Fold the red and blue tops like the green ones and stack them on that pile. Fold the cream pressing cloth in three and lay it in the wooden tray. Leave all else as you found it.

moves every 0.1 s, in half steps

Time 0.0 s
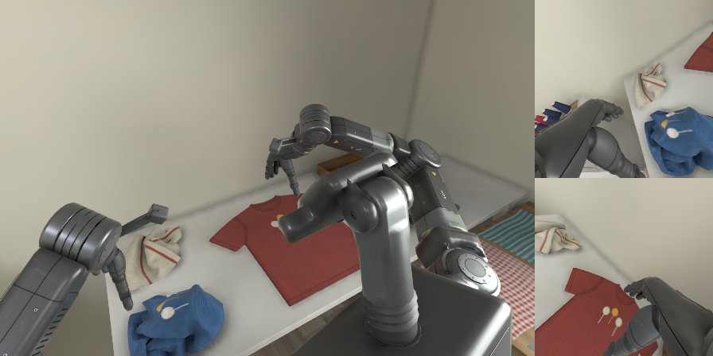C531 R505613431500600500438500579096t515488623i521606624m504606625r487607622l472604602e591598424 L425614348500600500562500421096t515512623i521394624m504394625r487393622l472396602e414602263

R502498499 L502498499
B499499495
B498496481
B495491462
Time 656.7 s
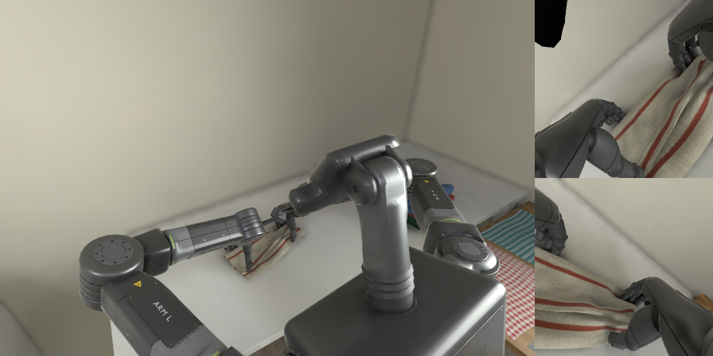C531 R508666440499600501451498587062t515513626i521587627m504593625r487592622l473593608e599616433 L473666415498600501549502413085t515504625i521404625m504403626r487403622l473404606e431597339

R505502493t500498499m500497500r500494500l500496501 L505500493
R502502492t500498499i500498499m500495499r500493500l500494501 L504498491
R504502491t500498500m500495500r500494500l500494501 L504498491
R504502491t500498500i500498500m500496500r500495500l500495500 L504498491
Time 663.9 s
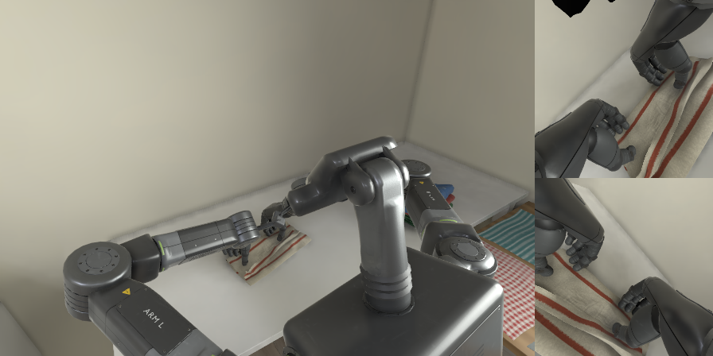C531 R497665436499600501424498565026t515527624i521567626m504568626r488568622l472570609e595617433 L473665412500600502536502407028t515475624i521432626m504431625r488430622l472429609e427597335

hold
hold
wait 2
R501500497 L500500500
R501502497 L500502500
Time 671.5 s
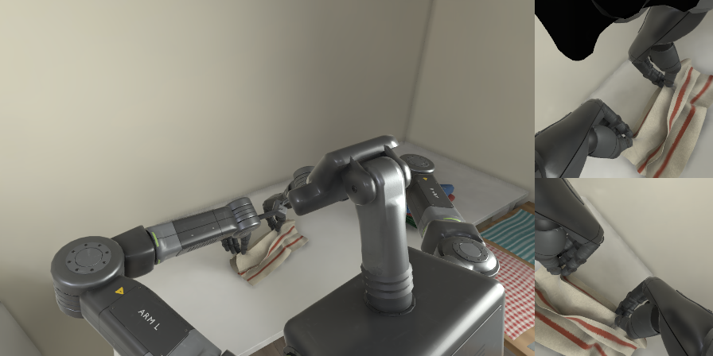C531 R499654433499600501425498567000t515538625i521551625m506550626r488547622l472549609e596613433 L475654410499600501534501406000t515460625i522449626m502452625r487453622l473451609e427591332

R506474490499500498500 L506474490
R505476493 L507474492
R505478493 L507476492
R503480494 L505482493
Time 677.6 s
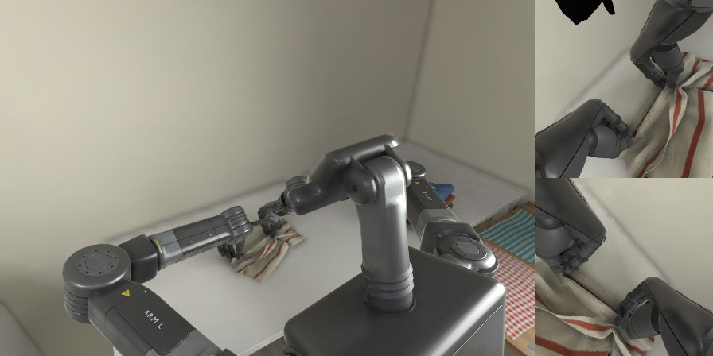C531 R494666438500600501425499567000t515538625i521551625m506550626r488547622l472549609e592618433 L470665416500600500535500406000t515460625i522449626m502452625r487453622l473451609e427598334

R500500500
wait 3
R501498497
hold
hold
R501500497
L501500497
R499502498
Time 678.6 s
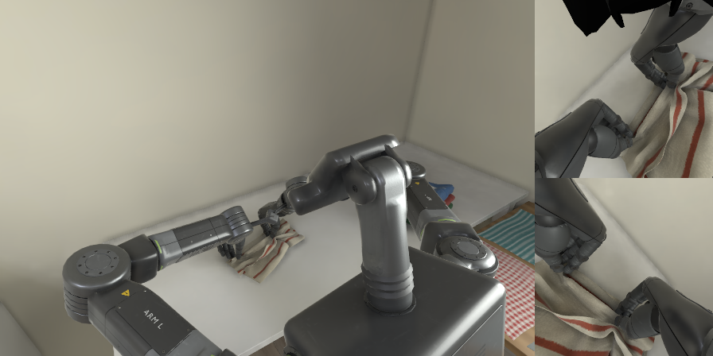C531 R494666439500600501426499567000t515538625i521551625m506550626r488547622l472549609e592618433 L470665416500600500535500406000t515460625i522449626m502452625r487453622l473451609e427598334

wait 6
R502500499
hold
hold
hold
hold
R503500496t504533483i498484492m499490494r500502500l500502500 L501500497t504467483i497520491m503506496r500498500l499498500
Rt502514493i499498497m498502497r499511501l499510501 Lt502486493i499503498m502496499r500493500l498491501
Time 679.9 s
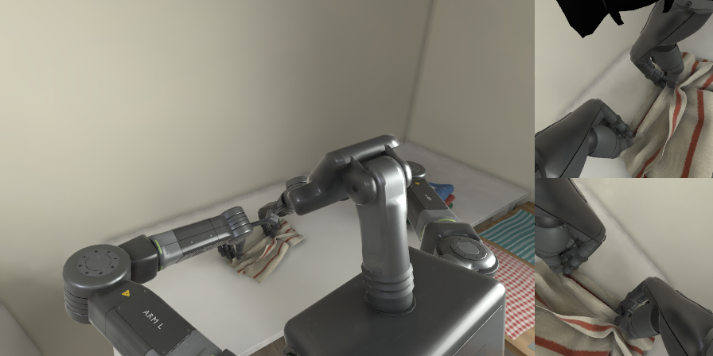C531 R494666438500600501425499567000t515539625i521551625m506551626r488548622l472550609e592618433 L470665416500600500535500406000t516460625i522448626m504451625r487452622l472450609e427598334

R504500495t500492499i500514500m498516499r499523502l499523501 L502500495t500510499i499487499m500486500r499482501l499481501
R504500495t500483500i500519500m498520499r500517500l500521500 L502498492t499519500i499481499m500482501r499480501l500479500
R504498495t500479501i500519500m499519500r501509498l501511499 Lt499524501i499480499m500485500r501486500l501488499
Rt500484501i500512500m500509500r501506498l502506499 L502496495t500513501i500489500m501488500r501491499l501493499
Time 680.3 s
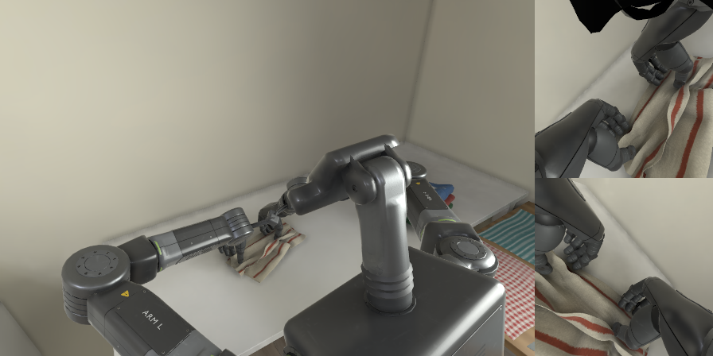C531 R495666438500600501426499567032t515524624i521571625m504571625r487567622l472571610e592618433 L470665415500600500535500406031t515477624i521429625m504433625r487433622l472430609e427598334

R503498494t500489501i500507500 L502498495i500497500m500494500r501495499l501496499
Rt500494500i500501500 L502498495t500499500
R503498494i500499500 L503498494
R504498495t500506499r500497500l500497500
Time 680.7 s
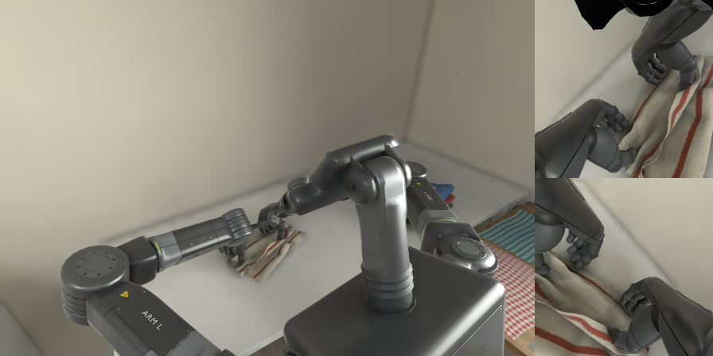C531 R496666437500600501425499567040t515517624i521573625m504572625r488572621l473574610e593618433 L471665414500600500535500406034t515478624i521428625m504428625r488428622l473426609e426598334

R504498495t501517498i500495500m500498500 L502496495
Rt502528494i500489498m500494499 L502496495
R503498496t503531490i499486496m500492498 L502498495
Rt502518494i499490497r500497500l500497500
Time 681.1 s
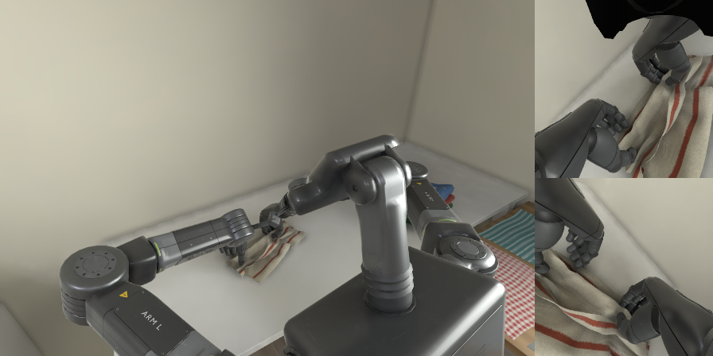C531 R496666437500600501425499567002t517547617i521561623m504565624r488569621l473571610e593618433 L471665414500600500535500406034t515478624i521428625m504428625r488428621l473426609e426598333

Rt500501501i500498500m500497500r500495500l500495500
Rt499492504i500501501m500500501
Rt499491504i500501501r500496500l500496500
Rt499492503i500502501m500500501r500497500l500497500
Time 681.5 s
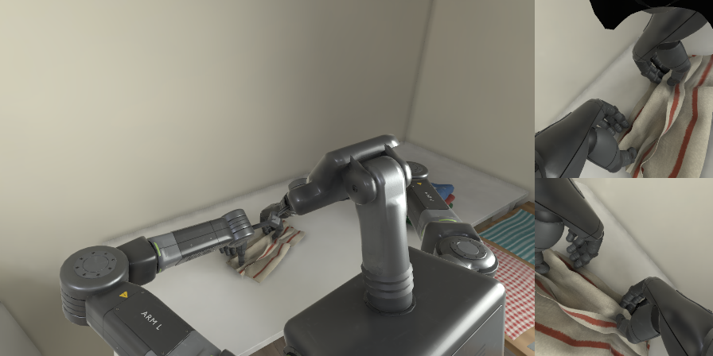C531 R496666437500600501425499567009t516540621i520563624m504565624r488563621l473565610e594618433 L471665414500600500535500406034t515478624i521428625m504428625r488428621l473426609e426598333

Rt499494502i500502501
Rt499495502i500502501
Rr500499500l500499500
Rt500497501
Rr500499500l500499500
Rr500499500
hold
R499500498t500498500i501501500
hold
R499502498
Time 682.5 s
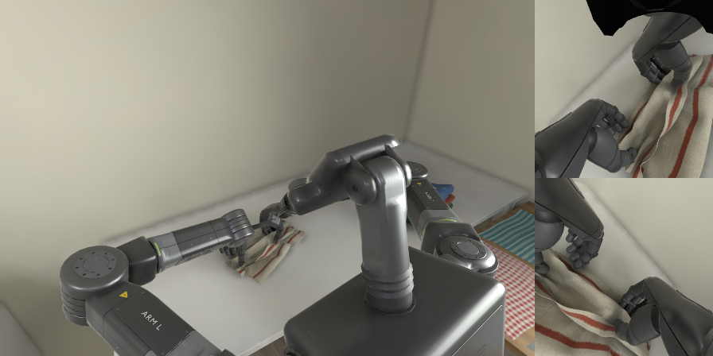C531 R496666437500600501426499567017t515533623i521565625m504564625r488560621l473563610e593618433 L471665414500600500535500406034t515478624i521428625m504428625r488428621l473426609e426598333

R501502497t500499501
R501504497
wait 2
R502504499t500498501
Rt500490502i500508502m500509502r499509502l499508501
Rt500472503i500521503m500520503r499528503l498521501
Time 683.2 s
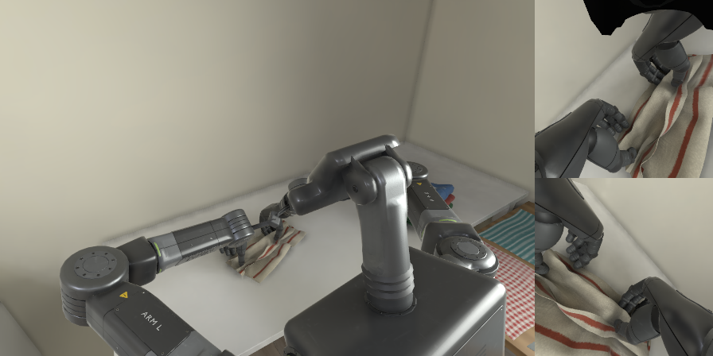C531 R496666437499600501425499567022t515532624i521569626m504568626r487565623l472567610e593618433 L471665414500600500535500406034t515478624i521428625m504428625r488428621l473426609e426598334

Rt500460500i500534500m500532501r500533501l499535495
Rt501462498i499529498m500528500r501533498l498529494
Rt501467494i499519497m500523498r501520497l502515495
Rt501478493i500508498m500516497r500511498l502507497
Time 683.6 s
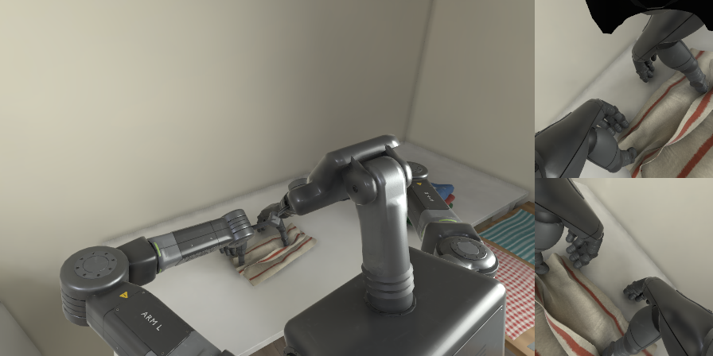C531 R496666437499600501425499567096t515487623i521603625m504600626r488603622l471599605e593618433 L471665414500600500535500406034t515478624i521428625m504428625r488428621l473426609e426598334

R501502497t501488496m500513498l502504498
Rt500503501i501500500m499508498
R503498496t499509503l500502499
R504496495t499508503i500499500m499500500
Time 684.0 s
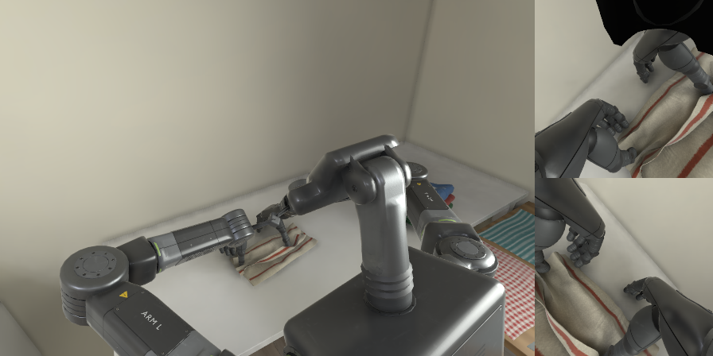C531 R496667437500600501425499567096t515486622i522604625m503611624r487605621l472603603e593619433 L471665414500600500535500406034t515478624i521428625m504428625r488428621l473426609e426598334

R506498494t500505502m500495501
R506500494t500504501m501494501
R505500493t500503501m501495501
R507500492
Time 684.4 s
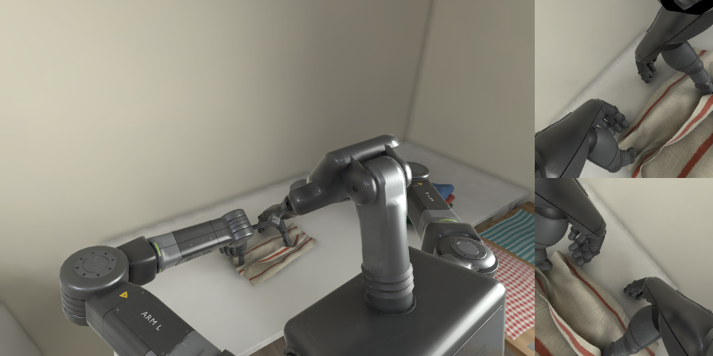C531 R497667436500600501426500567096t515490624i521604624m504605625r487605621l472603603e594618433 L471665414500600500535500406034t515478624i521428625m504428625r488428622l473426609e426598333

R507500492
R506502494
R506502494
R505502493
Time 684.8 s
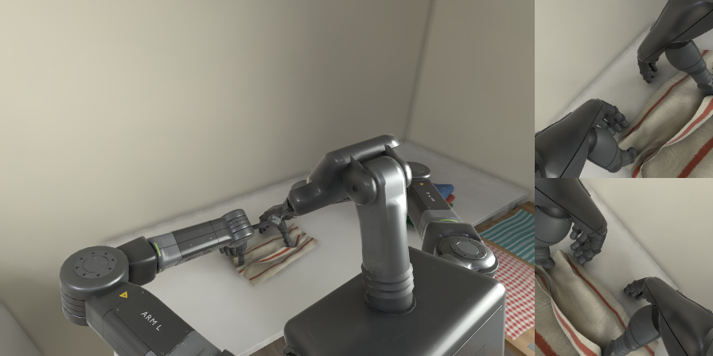C531 R498667435500600500426500567096t515491624i521604624m504605625r487605621l472603603e595618433 L471665414500600500535500406034t515478624i521428625m504428625r488428622l473426609e426598333

R507502492t500499499
R507502492500500500500
R507502492
R507500492m499499501
